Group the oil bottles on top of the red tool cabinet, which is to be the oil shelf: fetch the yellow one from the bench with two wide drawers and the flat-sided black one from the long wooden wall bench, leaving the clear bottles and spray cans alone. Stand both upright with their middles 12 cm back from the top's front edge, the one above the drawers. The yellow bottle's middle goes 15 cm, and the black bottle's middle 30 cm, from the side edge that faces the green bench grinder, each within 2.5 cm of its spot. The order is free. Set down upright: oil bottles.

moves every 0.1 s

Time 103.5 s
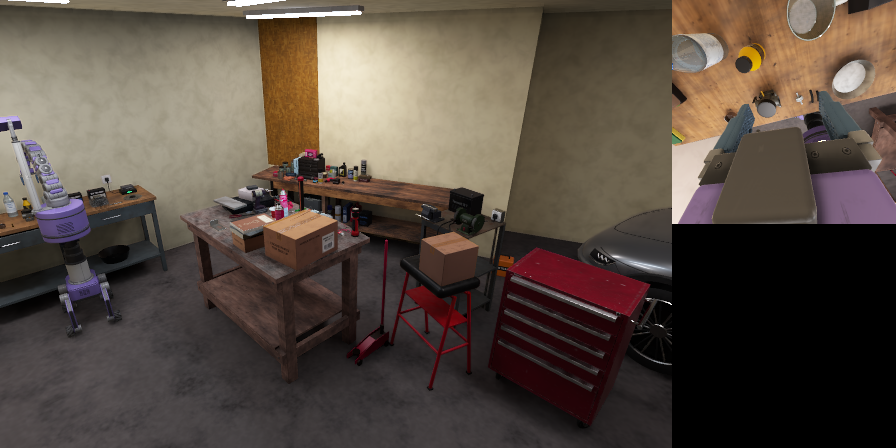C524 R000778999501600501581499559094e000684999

R502499500
R497506499500501500500
R489516498500503500495
R480527496500506500500
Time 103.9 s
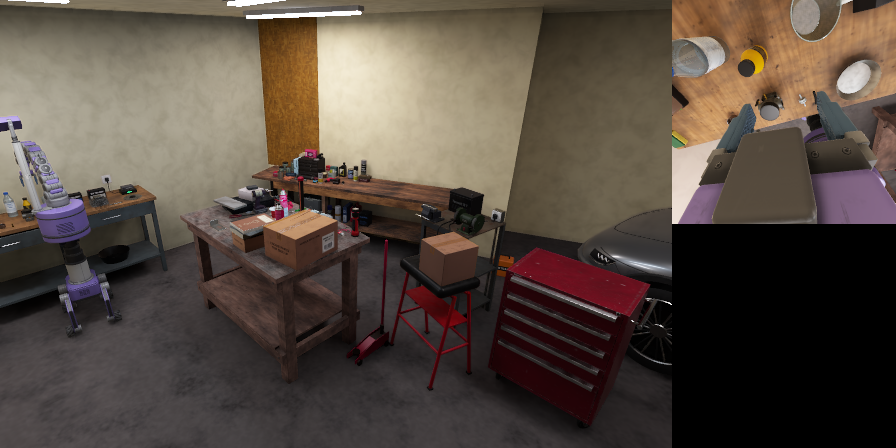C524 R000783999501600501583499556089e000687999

R473535495500508500497
R470539494500508501500
R469540495500508501500
R472535496500508502500
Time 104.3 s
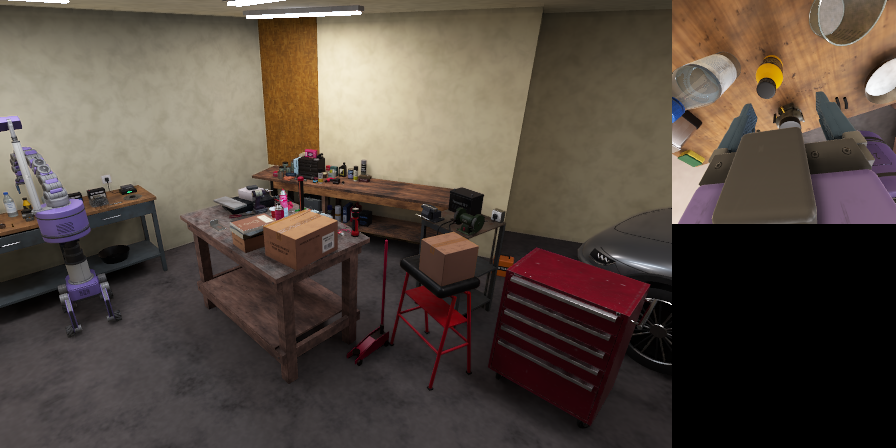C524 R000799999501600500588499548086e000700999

R478529496500507501500
R486517497500504501500
R495506499
R500499500
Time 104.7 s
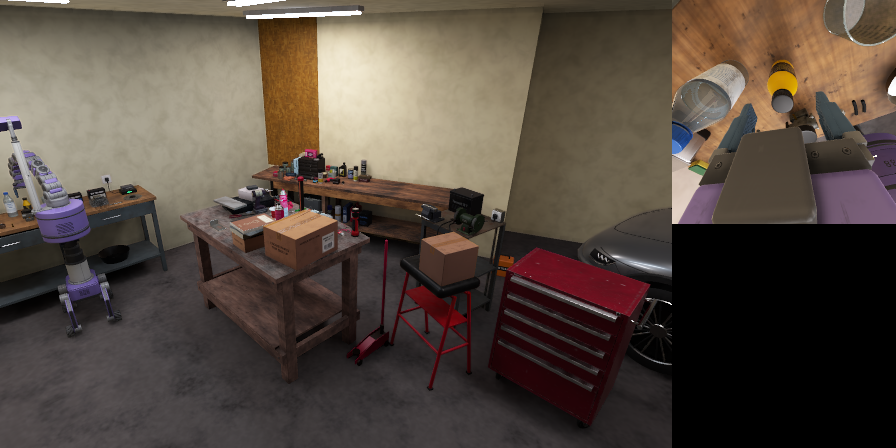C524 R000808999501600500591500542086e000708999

hold
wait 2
R502498500
R503497500
hold
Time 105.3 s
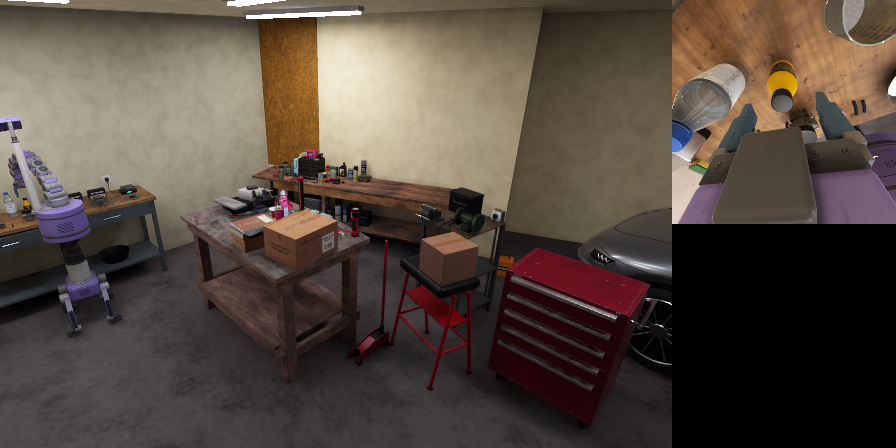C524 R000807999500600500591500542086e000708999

hold
hold
R501509499500500500497
R502520499
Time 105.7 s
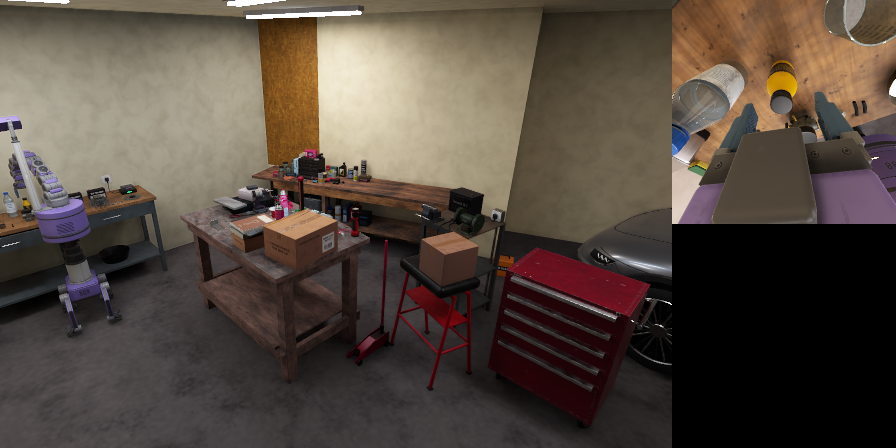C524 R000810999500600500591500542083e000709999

R502531499
R501535499
R501532499
R502526499500500500492
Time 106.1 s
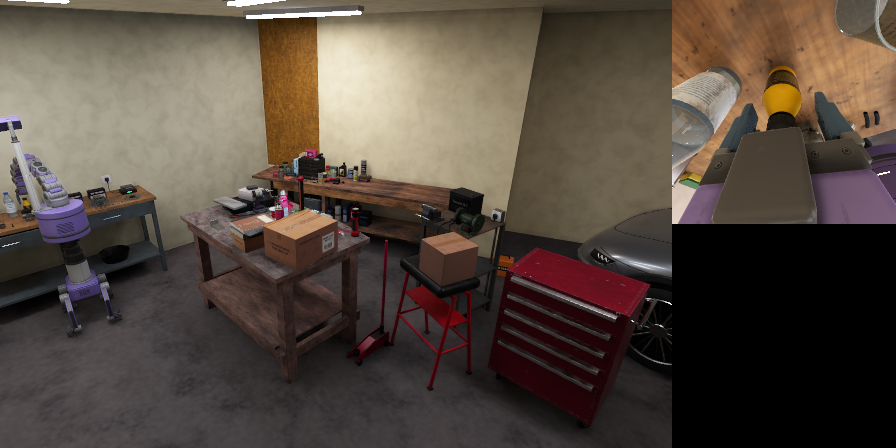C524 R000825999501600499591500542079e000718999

R502518499
R502512499501500501492
R502505500
R502500500500500501492
